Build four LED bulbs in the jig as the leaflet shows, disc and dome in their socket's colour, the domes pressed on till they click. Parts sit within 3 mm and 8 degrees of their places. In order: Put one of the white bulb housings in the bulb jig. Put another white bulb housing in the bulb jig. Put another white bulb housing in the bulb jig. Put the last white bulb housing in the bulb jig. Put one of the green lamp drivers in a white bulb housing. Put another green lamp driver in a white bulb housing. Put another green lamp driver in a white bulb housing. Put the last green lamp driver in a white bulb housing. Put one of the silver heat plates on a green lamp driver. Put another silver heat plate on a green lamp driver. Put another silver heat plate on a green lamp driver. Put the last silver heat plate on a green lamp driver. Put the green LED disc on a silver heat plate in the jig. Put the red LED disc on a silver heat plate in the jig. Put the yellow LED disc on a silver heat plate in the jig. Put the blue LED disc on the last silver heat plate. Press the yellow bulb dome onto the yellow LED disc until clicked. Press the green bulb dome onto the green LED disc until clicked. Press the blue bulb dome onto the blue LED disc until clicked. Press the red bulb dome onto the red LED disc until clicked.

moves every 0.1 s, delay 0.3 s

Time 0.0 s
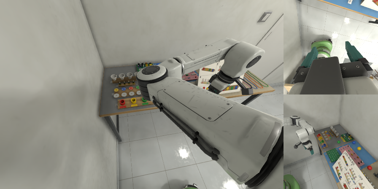C550 R593607333500600500583500556094e514559311

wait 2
R501500500
R503501499500501498500
R505501499500502497500
R507501499500502496500
R509502499500502495500
R511502498499503494500
R513502498499504493500
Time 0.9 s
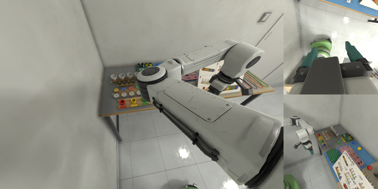C550 R594607332502600500584498555094e514560311

R514502498500504492500
R516502497501504490500
R518502497501505489500
R520501498501505488500
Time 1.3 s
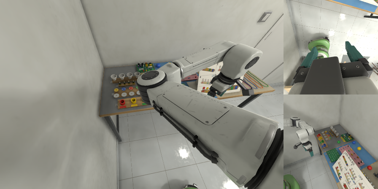C550 R598608332511599498586492551094e514563309

R522500498501505487500
R523498498502506486500
R524496499503506485500
R525494499503505484500
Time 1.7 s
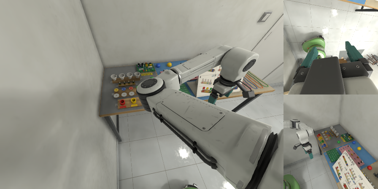C550 R606609331526597498587478545094e514569306

R526492500504505483500e502518489
R526490501505505483500
R526488503507504482500
R526485504508503481500
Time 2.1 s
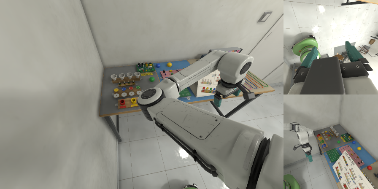C550 R616608330546589499583458537094e515577302

R524481506509502480500
R522479508510501479500
R521476510511499479500
R518473512512498479500
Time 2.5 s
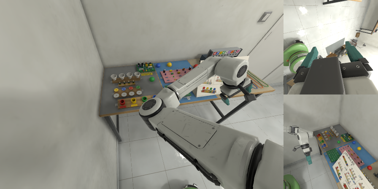C550 R627603332568574503571434527094e517586296

R514471514513496479500e511523478
R509469517514494479500
R505467519515491480500
R499466522516489480500
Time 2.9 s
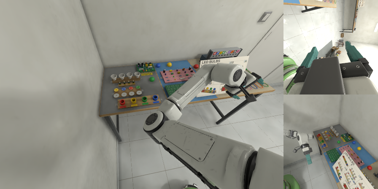C550 R636593336586549513547413514094e521597288

R493466523516487481500
R486466525516484482500
R479467525516481483500
R472470526516478484500
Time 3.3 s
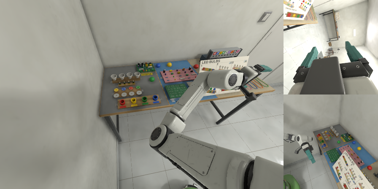C550 R638579344594517531518402497094e527606278

R465473526514475486500
R459477524512473487500e531516470
R456480519510473487500e535514469
R461483511507474486500e538512470
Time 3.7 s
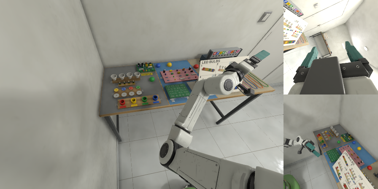C550 R630565355582484555498403476094e537615266

R473485499502479482500e541510471
R490487485497488476500e543507469
R507492475491496471500e542504467
R518500470486502469500e538501464
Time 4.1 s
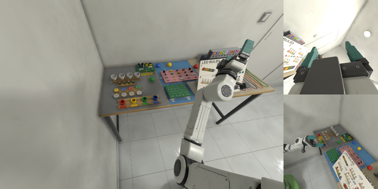C550 R612557363551462577492409460094e551621254

R524514470482505471500e532499461
R523523470479505474500e525497460
R517533476478503480500e516496463
R503539487481499491500e504497473
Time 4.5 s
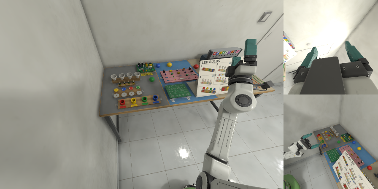C550 R612554354527457586461413469094e568623240

R480536503487491502500e492500489
R462527516493485510500e485502505
R452516523498482514500e484503515
R448508523500482514500e485504518
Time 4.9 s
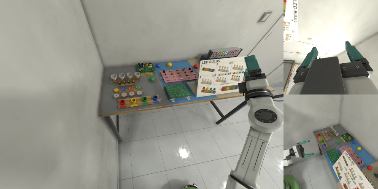C550 R619565345521475595437422493094e575622225

R447504521501481513500e486503518
R447499519502480512500e487502519
R447494517502480511500e489501520
R446491514502480510500e492501520
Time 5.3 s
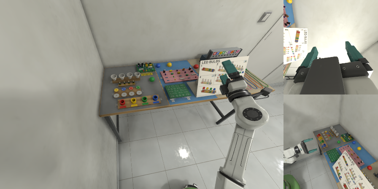C550 R603575352502485599451413488094e569623228

R447488511503480509500e494500519
R448486508503480507500e495499520
R450485505503480506500
R452484502504479506500
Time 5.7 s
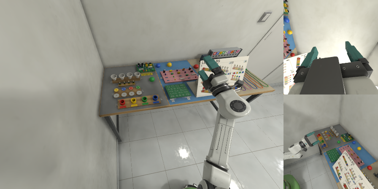C550 R577574360474480594475407473094e564623237

R452484499504479505500
R455485496503480504500e503498518
R458487493503480503500e506497517
R459488490503478502500e509497517
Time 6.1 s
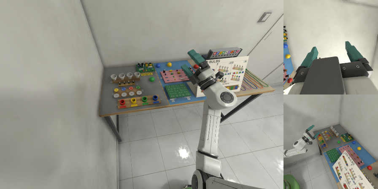C550 R555568363450471582494407464094e563623245

R460490487503478501500e509496516
R464494485502480500500e509497514
R468497484501481500500e510497513
R471500483501481500500e512496512
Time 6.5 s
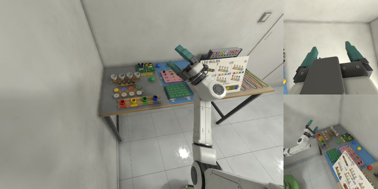C550 R537562360430465562510409460094e565622252

R474502481501481499500e514496510
R478506480499482498500e515496509
R481510480498482498500e515496507
R484512479498482498500e516496506
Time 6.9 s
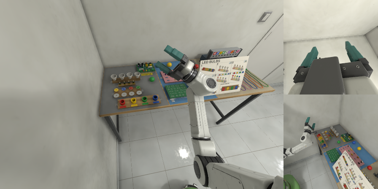C550 R523560354415464539522410463094e569620258

R486515478498483498500e517496504
R487517478498484497500e518495504
R482520475503484493500e521492508
R471524472512484487500e525488518
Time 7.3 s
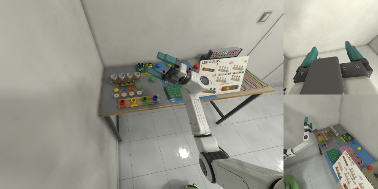C550 R515564345407466516528408471094e576619261

R463526471522485483500e526483527
R461526472529485482500e523479533
R465526473532485483500e519477536
R469527474532485485500e515476536
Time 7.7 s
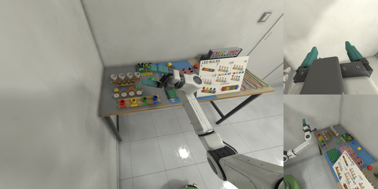C550 R506573334403476492525407472094e584616264

R474527476532484488500e511475535
R479527478531482489500e507473535
R484528480530481490500e504472535
R488528481529480491500e502472533
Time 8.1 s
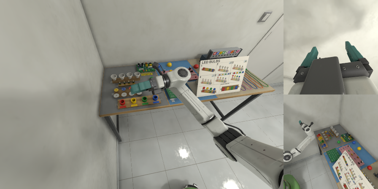C550 R491584323406510468513423438094e592606279

R492527484528480492500e499472531
R495525487527479493500e497471530
R498523490525478494500e495471529
R500522492524478495500e493471527
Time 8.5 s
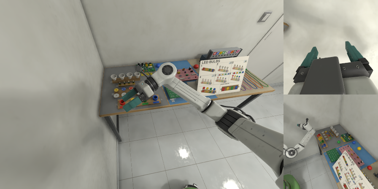C550 R484596314421541454525454415094e594595294

R502521495523478495500e492471525
R503519498522479495500e490471523
R504516500520479495500e489472521
R505514502519479495500e488473519
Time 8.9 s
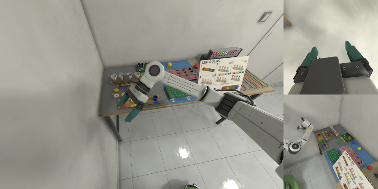C550 R482607309441565452550484415094e592582306

R505513504517479495500e487474518
R505511505516480496500e487474516
R505509506515481496500e487475514
R505506507514481496500e486475513
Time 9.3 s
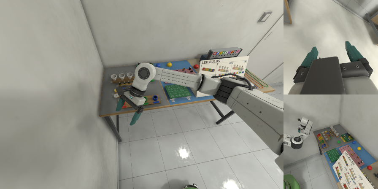C550 R484614309460582460574503433094e588571315

R505506509513482496500e487478511
R505504509512483496500e486478510
R504503510512484496500e487478509
R503502509511485496500
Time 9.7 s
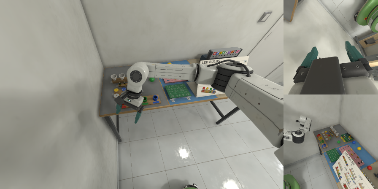C550 R486618312476592470591510459094e582560321

R503501509509487496500
R503500509508488496500
R503499509508489497500e491482505
R502499508507490497500
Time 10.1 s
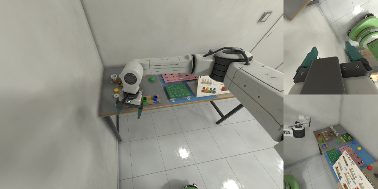C550 R488620316488598482598509484094e577551325

R501498507506491497500
R501499506505492497500
R501499505504493498500
R501498505503494498500
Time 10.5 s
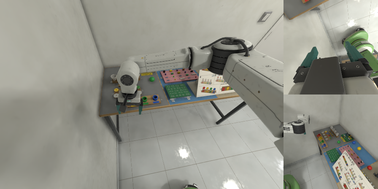C550 R489620320495600492600505502094e573545327

R501498504503495499500
R501499503502497499500
hold
R500499500501499500500
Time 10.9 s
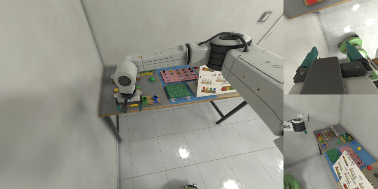C550 R489619322499600498599501513094e570541327

hold
R500500500500500500500
hold
hold
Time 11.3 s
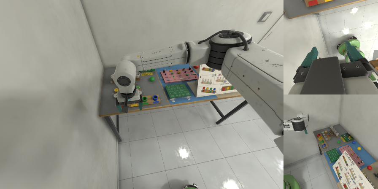C550 R489619323500600500599500516094e570540328

B501499500
B504497500
B507493500
B511490500
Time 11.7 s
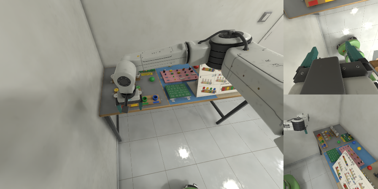C550 R489619323500600500599500516094e570541328

B515487500
B518484500
B521481500
B524478500
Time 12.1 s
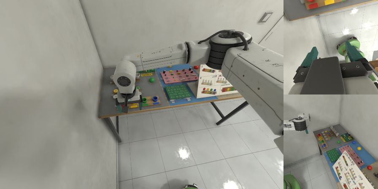C551 R487615321500600500599500516094e567537326

B527475500
B530473500
B532471500
B533470500
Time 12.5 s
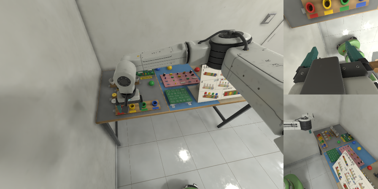C550 R484617322500600500599500516094e565538329

B535468500
B536467500
B537466500
B538466500
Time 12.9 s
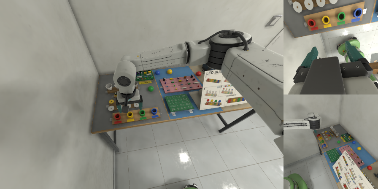C551 R483618324500600500599500517094e563539329

B538466501
B537466500
B537466500
B536467500
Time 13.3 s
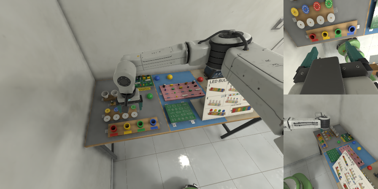C550 R485617325500600500599500517094e565539330

B534469500
B533471500
B531472500
B528474500
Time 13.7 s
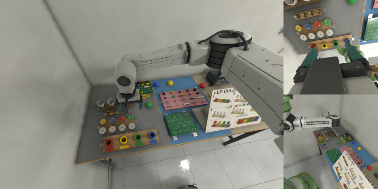C550 R486613330500600500599500516094e566534334

B526477500
B523479500
B520482500
B517485500
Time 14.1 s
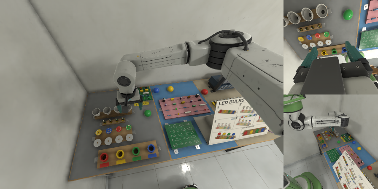C550 R488622322500600500599500516094e568543328

B513488500
B509491500
B506494500
hold
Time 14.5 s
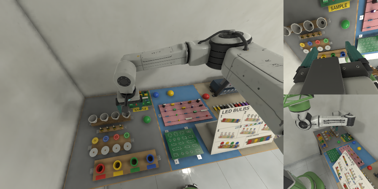C550 R485618324500600500599500516094e565539329

hold
hold
hold
hold
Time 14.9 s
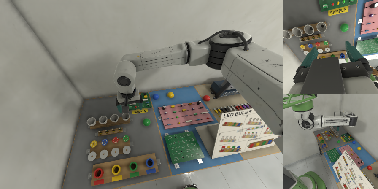C550 R485617322500600500599500516094e566539327

R500502500
R500508500e500508500
R500516500e500517500
R500523499e500523500
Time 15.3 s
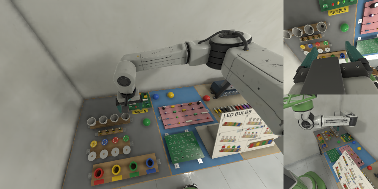C550 R485617322500600500599500516094e566539327

R500526499e500525500
R500526500e500524500
R500523500e500523500
R500520500e500521500
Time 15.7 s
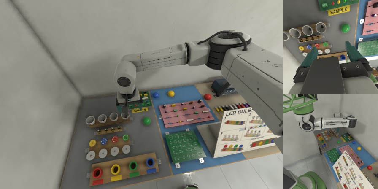C550 R482619323500600500599500516094e562541327

R500514500e501518500
R500506500
hold
hold
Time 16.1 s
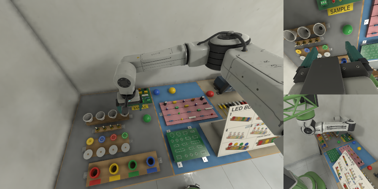C551 R484621322500600500599500516094e564542327

hold
hold
R494504505500500500469
R486509512
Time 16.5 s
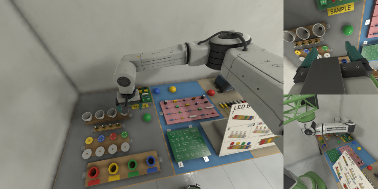C550 R487616321500600500599500516094e568538326

R477516519
R472521522
R478522517
R488520509
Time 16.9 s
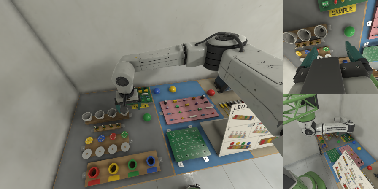C550 R486617322500600500599500516094e565539326

R496512504
hold
hold
hold
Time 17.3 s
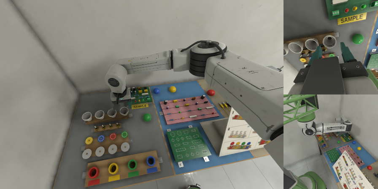C550 R476626330500600500599500516063e555544325

hold
R499505500500501500500
R498511499
R498517499
R499519499
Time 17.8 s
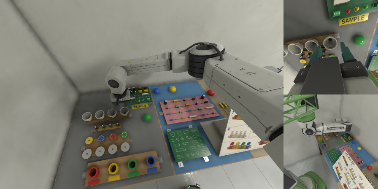C550 R476628331500600500599500516063e555545325

R500517500
R500513500
R500508500
hold
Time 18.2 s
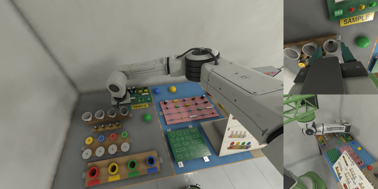C550 R475635330500600500599500515063e553549324

hold
R501499500500500500487
hold
hold
hold
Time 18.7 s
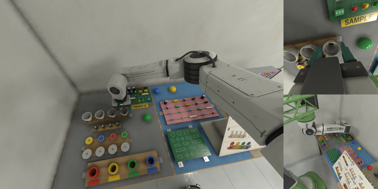C550 R475638330500600500599500515063e552551323

hold
hold
hold
hold
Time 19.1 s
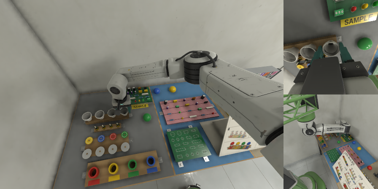C550 R475638330500600500599500515053e552551323

R500486500
R501473498
R507468488
R514472475
R521478465e523488503
R524486460e523495501
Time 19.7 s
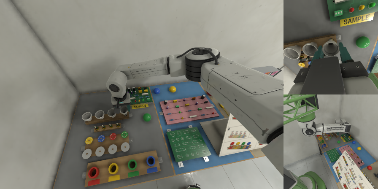C550 R475634331500600500599500515053e553548324

R526491457
R526494456
R526497456
R526498457
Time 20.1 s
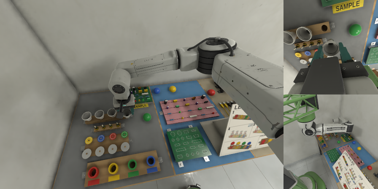C550 R483623317500600500599500515053e562542325

R526498457
R526499456500499500500e509505498
R526501456e507508498
R526502457e502510497
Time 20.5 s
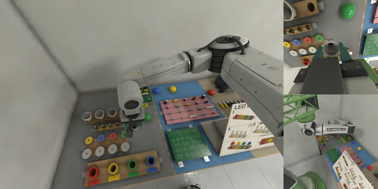C550 R494621299500600500599500515053e569540325

R525504457e498513497
R524506459e497516497
R519508469
R512509480
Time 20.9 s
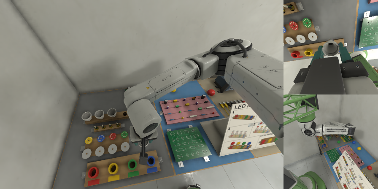C550 R504621282499600501599500516053e572543324

R505506490
hold
hold
hold
